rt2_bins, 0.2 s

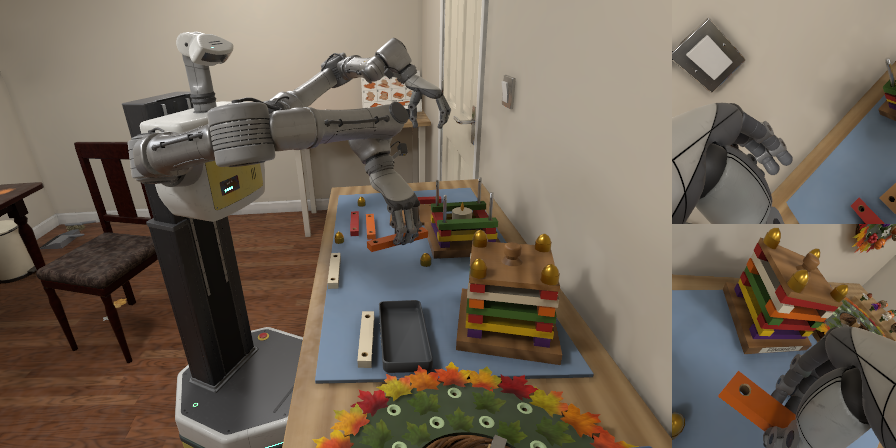R 644 -65 122, 0 -1 -100, 81 -59 0, 19, tips 16 32 134, 25 67 135, 6 67 135, -12 66 132. L 545 426 259, 0 0 -100, -98 -17 0, 60, tips 12 -13 134, 25 -89 136, 7 -89 136, -11 -89 132. Base. Camera 954 -881 558, -46 78 -42, 88 47 -8

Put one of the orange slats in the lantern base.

0 130 146 140 127 128 158 245 128 128 128 128 128 128 128 128 128 128 128 128 128 128 128 128 128 128 106 128 128 128 128 128 128 128 128 128 128 128 128 128 128 128
